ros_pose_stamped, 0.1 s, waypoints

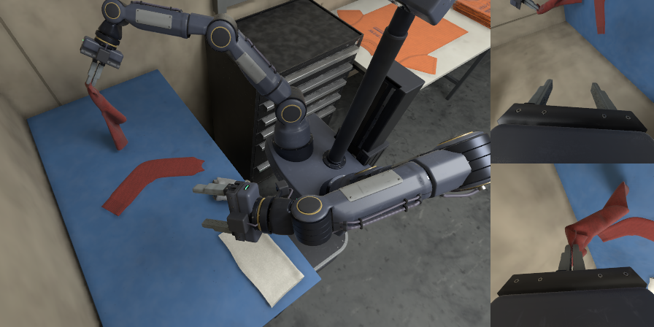R 619 -537 1198, 69 20 -70, -72 31 -62, 3. L 541 72 1276, 60 -72 -35, 14 52 -84, 76. Base. Camera 625 330 1836, -32 -45 -83, -84 55 2
right_pose: {position: {x: 0.6191, y: -0.5373, z: 1.1977}, orientation: {x: -0.569, y: 0.725, z: -0.147, w: 0.360}}
right_gripper: {position: 0.0032}
left_pose: {position: {x: 0.5408, y: 0.0722, z: 1.2758}, orientation: {x: -0.098, y: 0.816, z: -0.478, w: 0.309}}
left_gripper: {position: 0.0760}
base: {forward: 0.0000, left: 0.0000, turn_left: 0.000}

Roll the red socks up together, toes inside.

right_pose: {position: {x: 0.7096, y: -0.3818, z: 1.2066}, orientation: {x: -0.670, y: 0.578, z: -0.145, w: 0.442}}
right_gripper: {position: 0.0000}
left_pose: {position: {x: 0.5386, y: 0.0631, z: 1.2763}, orientation: {x: -0.476, y: 0.550, z: -0.683, w: -0.066}}
base: {forward: 0.0005, left: -0.0005, turn_left: 0.000}
